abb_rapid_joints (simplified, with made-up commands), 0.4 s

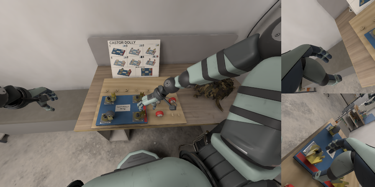R joints 152 19 5 131 -19 -17 -80, 372 -112 118, 0 1 -100, 16 99 1, 62, tips 12 2 105, 20 77 105, 5 77 105, -8 34 55. L joints 168 60 44 130 76 -7 -18, 417 302 251, 0 0 -100, -98 -18 0, 45, tips 12 -10 105, 19 -68 105, 5 -68 106, -8 -34 55. Torso joints 618. Base. Camera 126 -16 594, 60 -14 -79, -22 -97 0
T_ROB_R: MoveAbsJ [152.0,19.4,5.0,131.2,-18.7,-16.8,-79.8], v10, fine, tool0;
T_ROB_R: g_MoveTo 62.5;
T_ROB_R: Set_thumb [12.2,2.0,104.5];
T_ROB_R: Set_index [20.1,77.0,105.1];
T_ROB_R: Set_middle [5.4,77.1,105.4];
T_ROB_R: Set_ring [-8.2,33.9,55.0];
T_ROB_L: MoveAbsJ [167.9,59.5,44.0,130.3,76.0,-6.6,-18.3], v10, fine, tool0;
T_ROB_L: g_MoveTo 44.8;
T_ROB_L: Set_thumb [12.1,-10.5,104.6];
T_ROB_L: Set_index [19.5,-68.0,105.4];
T_ROB_L: Set_middle [4.8,-67.6,105.7];
T_ROB_L: Set_ring [-8.3,-33.9,55.3];
Set_torso [617.6];
Set_base [0.0,0.0,0.0];

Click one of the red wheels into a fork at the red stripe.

T_ROB_R: MoveAbsJ [152.9,27.0,-8.9,131.1,-18.6,-22.2,-94.4], v300, fine, tool0;
T_ROB_R: g_MoveTo 62.6;
T_ROB_R: Set_thumb [12.3,1.8,104.5];
T_ROB_R: Set_index [20.0,77.2,105.1];
T_ROB_R: Set_middle [5.3,77.0,105.4];
T_ROB_R: Set_ring [-8.2,33.4,54.3];
T_ROB_L: MoveAbsJ [167.8,59.4,44.0,130.2,75.9,-6.5,-18.3], v10, fine, tool0;
T_ROB_L: g_MoveTo 45.0;
T_ROB_L: Set_thumb [12.2,-9.8,104.5];
T_ROB_L: Set_index [19.5,-67.9,105.4];
T_ROB_L: Set_middle [4.7,-68.4,105.7];
T_ROB_L: Set_ring [-8.3,-34.1,54.9];
Set_base [0.0,0.1,0.0];
